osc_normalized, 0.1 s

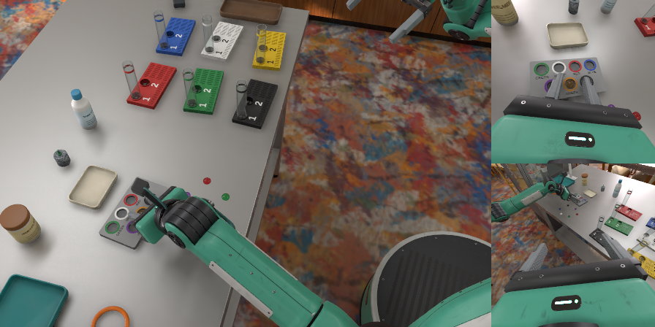R 525 -100 1135, 45 73 -52, 87 -49 6, 110. L 834 352 876, 75 -21 -63, -26 -97 1, 40. Camera 442 692 1692, 24 -53 -81, -91 -42 0

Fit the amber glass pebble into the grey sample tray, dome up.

[0.000, 0.000, 0.000, 0.000, 0.000, 0.000, -1.00, -0.027, 0.008, 0.091, 0.000, 0.000, 0.000, 0.28]
